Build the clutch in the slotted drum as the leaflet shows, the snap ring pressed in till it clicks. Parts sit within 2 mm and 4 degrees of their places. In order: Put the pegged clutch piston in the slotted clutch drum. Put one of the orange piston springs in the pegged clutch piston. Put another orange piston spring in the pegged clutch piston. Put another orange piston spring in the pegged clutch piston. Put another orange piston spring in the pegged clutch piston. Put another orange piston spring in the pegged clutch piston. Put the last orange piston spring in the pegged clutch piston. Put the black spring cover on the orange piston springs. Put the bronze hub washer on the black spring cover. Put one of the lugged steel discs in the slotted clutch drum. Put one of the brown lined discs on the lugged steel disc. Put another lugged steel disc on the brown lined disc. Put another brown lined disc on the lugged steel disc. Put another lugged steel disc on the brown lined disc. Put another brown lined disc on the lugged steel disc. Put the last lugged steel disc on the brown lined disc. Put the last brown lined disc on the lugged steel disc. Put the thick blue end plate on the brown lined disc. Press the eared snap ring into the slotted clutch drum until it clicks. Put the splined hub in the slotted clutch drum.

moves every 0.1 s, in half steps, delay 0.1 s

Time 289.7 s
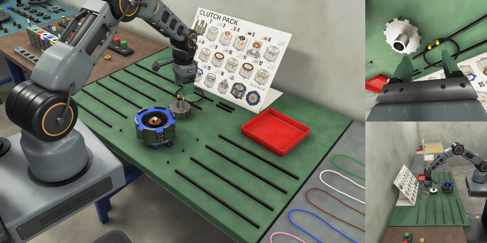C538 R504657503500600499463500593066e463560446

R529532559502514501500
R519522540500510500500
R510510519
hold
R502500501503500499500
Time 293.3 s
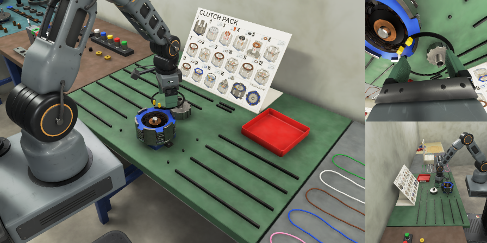C538 R486649467500600500470500595080e451534424

R457502411
R468506433
R480508457
R492508482
R498504495
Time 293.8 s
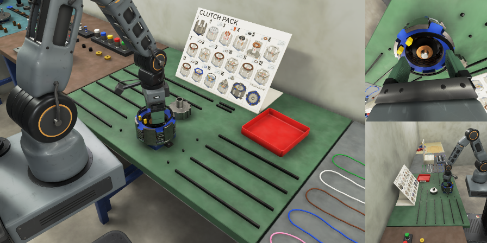C538 R478650451500600500470500595080e447529416

hold
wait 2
R500502500
R499504497
R499506497
R500508500
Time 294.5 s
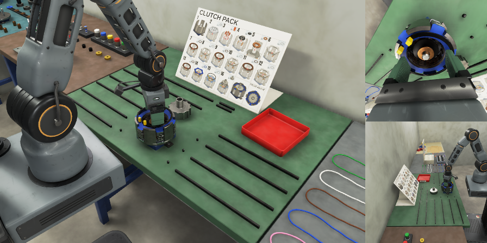C538 R478651451500600500470500595080e448529417

R500508500
R500508500
R500508500
R500508500
hold
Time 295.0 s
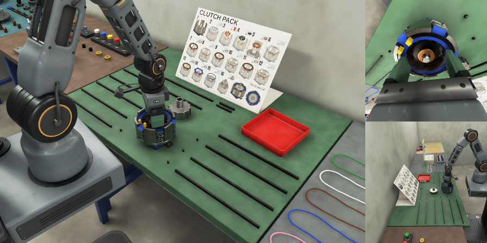C538 R479653451500600500470500595080e449530418

hold
hold
R500508500
R500514500
R500520500
R500526500
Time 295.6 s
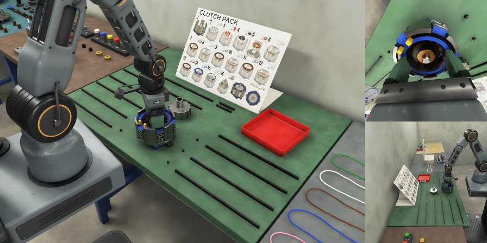C538 R478653451500600500470500595080e450531418

hold
hold
hold
R498518499
R498512499
R498506499
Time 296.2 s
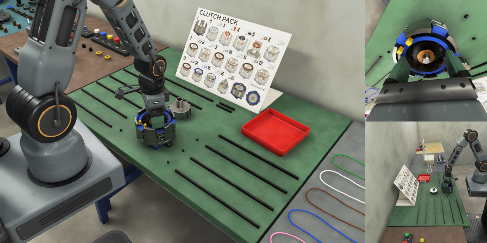C538 R479654451500600500470500595080e450531418

R498502499
R498498499
hold
R498496499
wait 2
R498498499500500500490
R498498499500500500490
R498500499500500500490
hold
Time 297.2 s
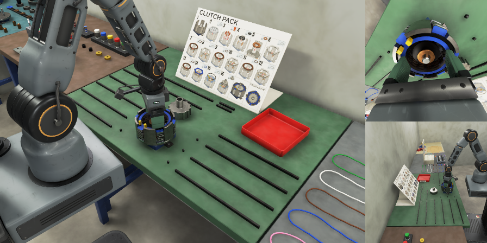C538 R479654451500600500470500595080e449531418

hold
hold
hold
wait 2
R502480501500500500497
R503460504500498500500
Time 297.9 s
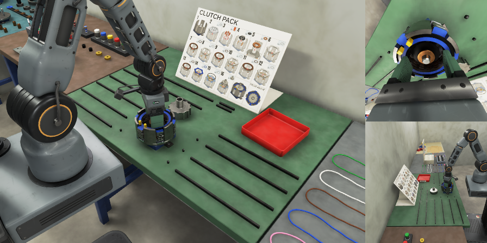C538 R478652451500600500470500595070e449530417

R511458517500492500500
R521470537500482500473
R536490559500472500500
R543506571500466500500
R546516578500464500500
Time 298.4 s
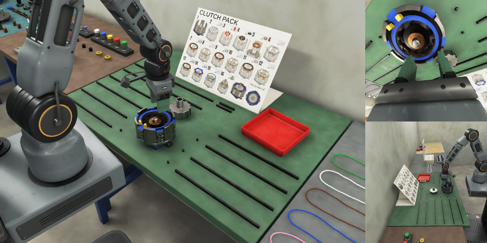C538 R485646462500600500453500588040e450531420

R547520580500462500500
R547520578500464500500
R544520574500466500500
R535518558501474498500
R523512538501482498500
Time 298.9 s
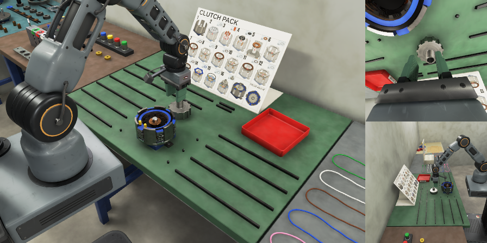C538 R497652481500600500428500570040e458543433

R513506518
R505502507500496500500
R500500500
hold
hold
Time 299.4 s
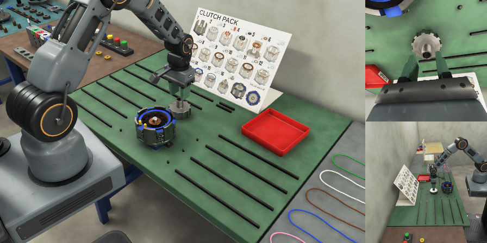C538 R498652484500600500425500566040e459545434

hold
R499512502
R498522504
R498528504
R499528502
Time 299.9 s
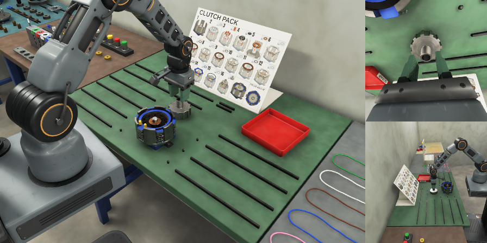C538 R498656484500600500425500566040e460547436

R500528500
R500526500
R500524500
R500522500
hold
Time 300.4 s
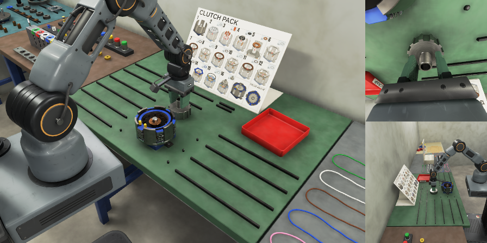C538 R498663484500600500425500566040e462550439

R500504500
hold
R500500500500500500477
hold
hold
hold
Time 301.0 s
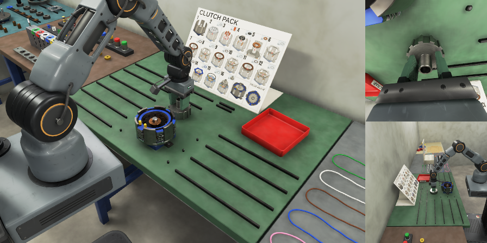C538 R498663484500600500425500566032e462551439

hold
R500500500
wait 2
R501480498
R498458495
R489430483503502499500
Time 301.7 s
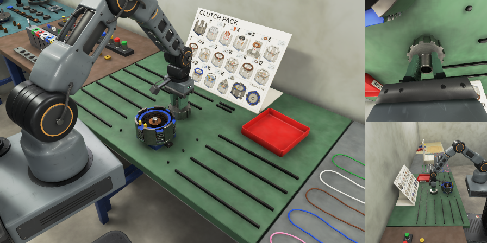C538 R498663484500600499425500566026e462550438

R478414465
R470408450500502500500
R466418438
R457446424500502500500
R449472413500504500500
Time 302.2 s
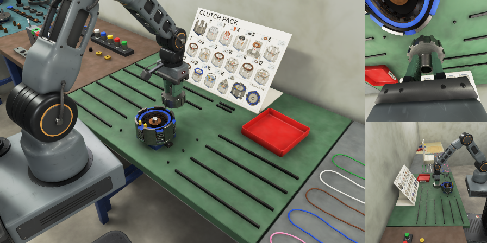C538 R491641473500600501426500568026e450532421

R445492404
R444504406493502505500
R458512427491502504500
R477510455495502502500
R490502481
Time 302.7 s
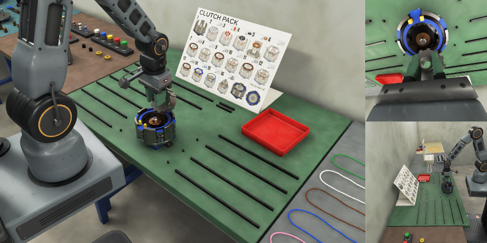C538 R479640453500600500428500570025e442526410

hold
hold
hold
hold
R502478501499500502500
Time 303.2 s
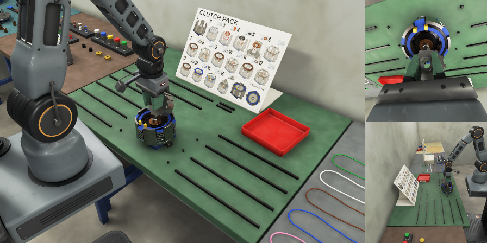C538 R479640451500600500428500570025e442525410

R506460506495500504500
R521458516490500510500
R535470528481500517500
R549484540476500523500
R555492546475500525500
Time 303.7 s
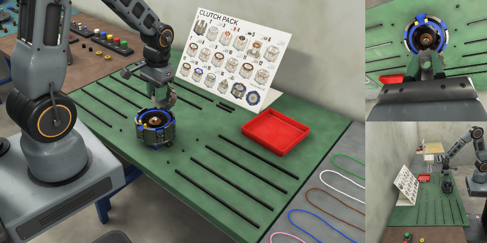C538 R482633454492599492428500570025e444527412

R557498547476500523500
R557498547476500523500
R556500544475500525500
R550504541475500525500
R538524530476500523500
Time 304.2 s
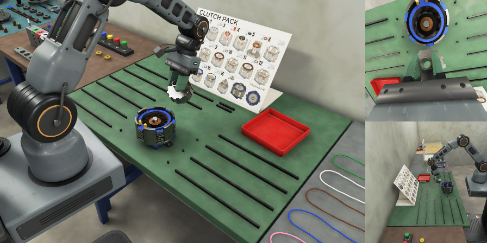C538 R498633467467588467428499570025e465548433

R522546519477500522500
R508560507478500520500
R500566500481500519500
R496568498481500519500
R496566498481500519500
